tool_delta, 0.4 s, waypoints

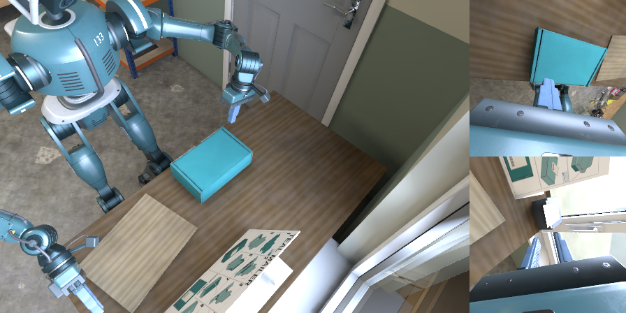R -279 836 130, 62 49 -61, 35 -87 -34, 31. L 32 806 707, -18 97 -19, -68 -26 -68, 0. Base. Camera 986, 4 82 57, 100 -5 0

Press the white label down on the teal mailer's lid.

R509484565468502501500 L500500500500500500501
